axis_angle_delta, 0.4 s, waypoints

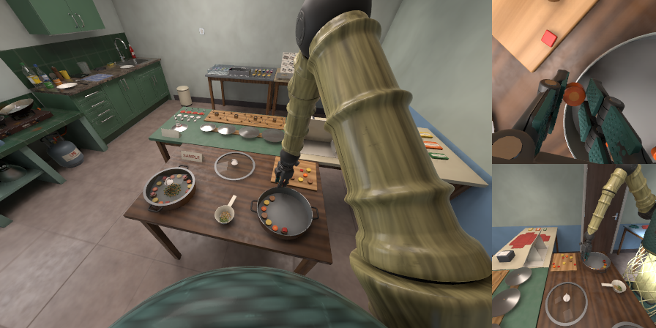R 706 -222 105, 14 0 -99, -97 -19 -14, 25. Camera 132 -4 803, 72 -3 -69, -4 -100 0

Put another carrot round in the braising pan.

position: -4.0 0.8 -4.3; rotation: 0.33 -0.93 -0.15 1.7; gripper: 2.2
